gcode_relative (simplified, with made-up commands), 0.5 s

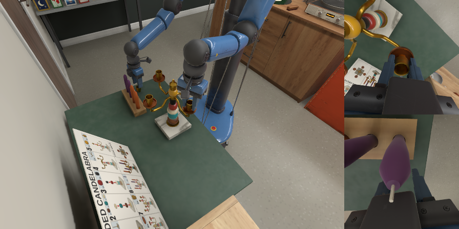R 516 -207 801, 0 0 -100, -6 -100 0, 43. L 567 241 1003, 0 0 -100, -26 97 0, 29. Base. Camera 950 536 1519, -44 -46 -77, -72 69 0

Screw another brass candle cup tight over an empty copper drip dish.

T2 G91 G1 X-0.5 Y0.0 Z0.6 A0.0 B0.0 C46.5 S40.2
